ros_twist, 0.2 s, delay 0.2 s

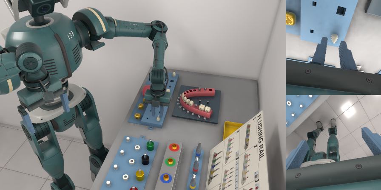R 358 -213 370, 0 0 -100, 0 -100 0, 110. L 380 272 66, 0 0 -100, 90 44 0, 25. Base. Camera 982 -467 923, -54 58 -62, 74 67 -3

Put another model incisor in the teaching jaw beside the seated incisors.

right_twist: {linear: {x: 0.000, y: 0.000, z: 0.000}, angular: {x: 0.00, y: 0.00, z: 0.00}}
right_gripper: {position: 0.110}
left_twist: {linear: {x: -0.002, y: 0.011, z: -0.044}, angular: {x: 0.00, y: 0.00, z: 0.00}}
left_gripper: {position: 0.025}
cmd_vel: {linear: {x: 0.000, y: 0.000}, angular: {z: 0.00}}
